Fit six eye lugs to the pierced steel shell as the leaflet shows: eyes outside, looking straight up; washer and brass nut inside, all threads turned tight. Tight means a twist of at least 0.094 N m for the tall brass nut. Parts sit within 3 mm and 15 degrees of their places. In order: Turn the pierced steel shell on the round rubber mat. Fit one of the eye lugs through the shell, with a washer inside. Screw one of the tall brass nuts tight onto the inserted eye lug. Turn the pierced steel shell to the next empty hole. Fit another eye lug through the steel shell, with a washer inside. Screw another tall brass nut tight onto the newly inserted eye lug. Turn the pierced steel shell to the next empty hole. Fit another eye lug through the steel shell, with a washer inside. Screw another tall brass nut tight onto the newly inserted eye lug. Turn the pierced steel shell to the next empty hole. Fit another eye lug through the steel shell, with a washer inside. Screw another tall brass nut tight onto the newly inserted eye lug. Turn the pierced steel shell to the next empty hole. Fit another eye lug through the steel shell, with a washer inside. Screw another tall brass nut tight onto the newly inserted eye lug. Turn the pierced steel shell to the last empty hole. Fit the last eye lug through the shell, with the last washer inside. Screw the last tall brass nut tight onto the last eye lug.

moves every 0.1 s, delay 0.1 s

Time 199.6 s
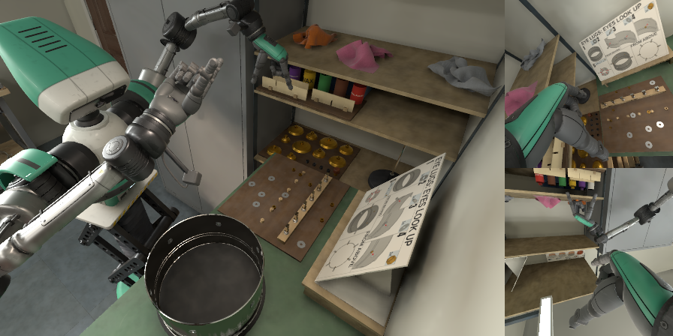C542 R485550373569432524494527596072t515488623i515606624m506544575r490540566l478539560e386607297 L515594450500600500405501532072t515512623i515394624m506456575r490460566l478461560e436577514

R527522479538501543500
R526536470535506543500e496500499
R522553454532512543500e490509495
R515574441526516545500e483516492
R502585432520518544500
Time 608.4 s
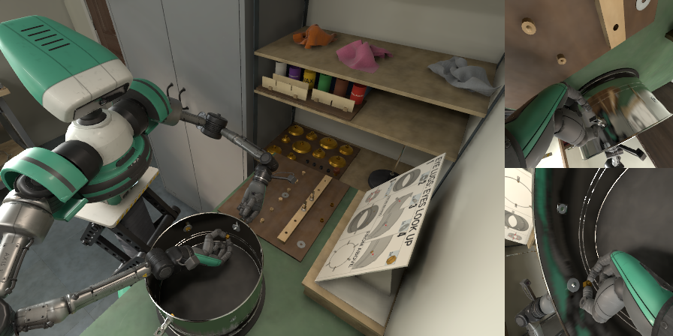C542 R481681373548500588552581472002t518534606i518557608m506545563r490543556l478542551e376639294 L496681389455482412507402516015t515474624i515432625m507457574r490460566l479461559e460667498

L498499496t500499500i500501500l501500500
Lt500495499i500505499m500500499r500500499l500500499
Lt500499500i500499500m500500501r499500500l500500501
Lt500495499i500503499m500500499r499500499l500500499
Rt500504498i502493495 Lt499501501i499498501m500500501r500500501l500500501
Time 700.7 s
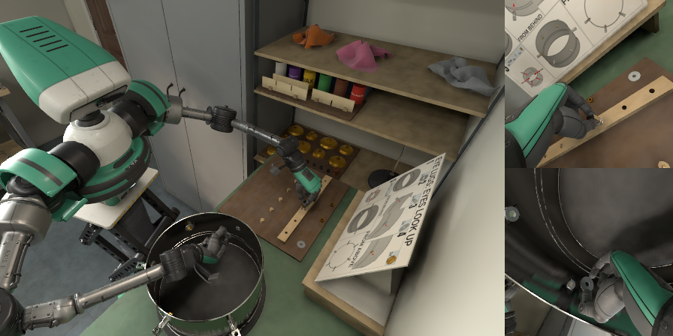C542 R481679373549501587500600499012t517528607i517565607m506544567r490542559l478540554e383634295 L549689413500600499420500560000t514462624i517447626m506457565r490459558l478459552e471652488

L498484501499497507500
L498482502498496511500t504485495i501513495m500499499r500499499l500499499
L496481502497494517500e507485488
L495480502496493522500
L493482502495491525500
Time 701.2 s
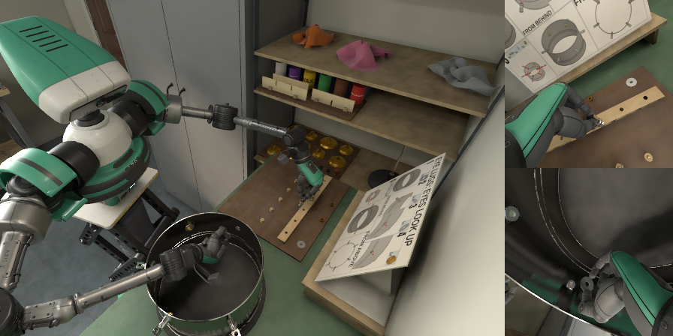C542 R481679373549501587500600499012t517528607i517565607m506544567r490542559l478540554e383634295 L546681414480598495417486554000t515462624i516447626m506456563r490458556l478458551e474647485

L490486501495491526500
L487490500495491527500
L484493498495490527500
L482498497496489527500
L480501496497488526500
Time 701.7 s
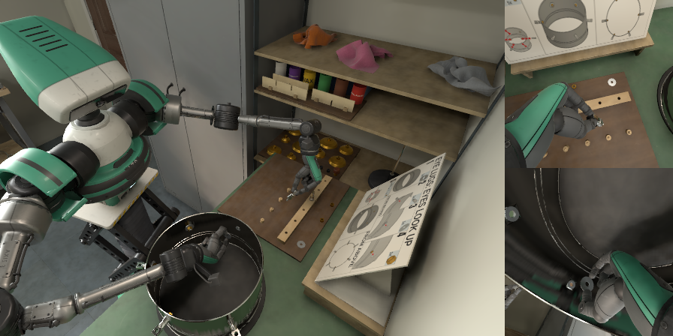C542 R481679373549501587500600499012t517528607i517565607m506544567r490542559l478540554e383634295 L538674413440577478423452543000t515462624i516447626m506456563r490458556l478458551e476642475

L479502496498486525500
L478503496499484524500
L478503496500482523500
L477502496501481522500
L477502496501481522500e492518520
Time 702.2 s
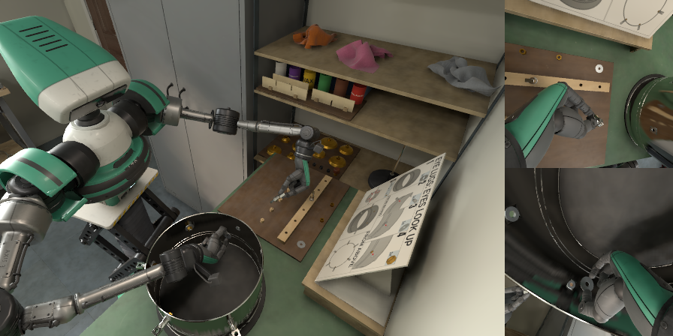C542 R481679373549501587500600499012t517528607i517565607m506544567r490542559l478540554e383634295 L527675409422545456441423526000t515462624i516447626m506456563r490458556l478458551e475646475

L476502496502481522500
L476503496502480522500
L476502496502480522500
L475502496502480522500
L475502495502481522500
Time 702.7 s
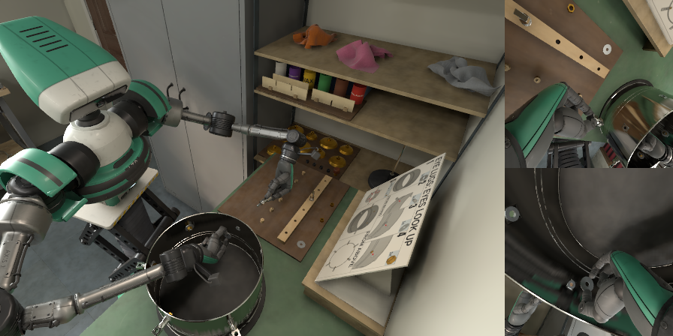C542 R481679373549501587500600499012t517528607i517565607m506544567r490542559l478540554e383634295 L515675406431517430469405507000t515461624i516447626m506456563r490458556l478458551e470657486

L476503493501483520500
L478503491501486516500t504485495m500499499r499499500
L481504488501489512500
L483506486500493509500
L487506485500496505500
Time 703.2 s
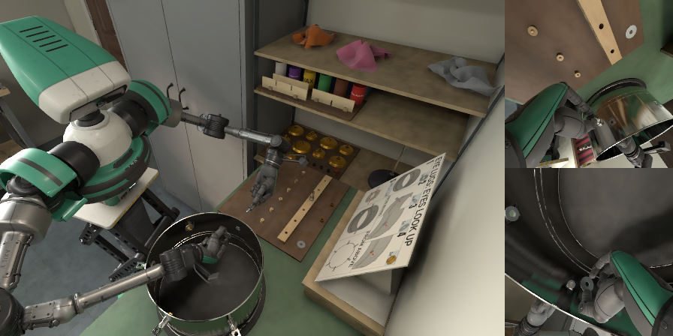C542 R481679373549501587500600499012t517528607i517565607m506544567r490542559l478540554e383634295 L504676400449501414497400500000t516461624i516447626m506455562r490457556l478458551e462665494

L490505486
L493504489
L495503493
L498502497
hold
